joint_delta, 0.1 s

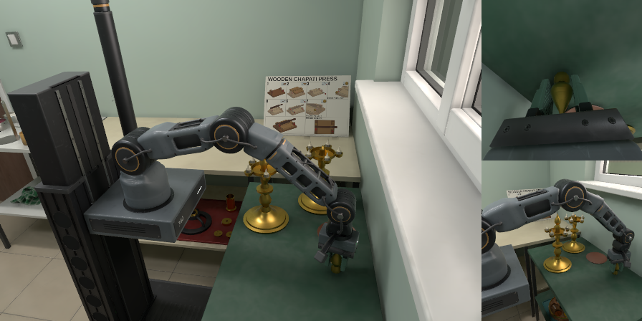R joints 6 67 63 0 50 -79, 639 -56 40, 0 0 -100, -96 28 0, 33. Torso joints 486. Base. Camera 579 -803 757, -22 85 -47, 97 22 -6

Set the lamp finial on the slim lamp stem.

R480451539500510470467
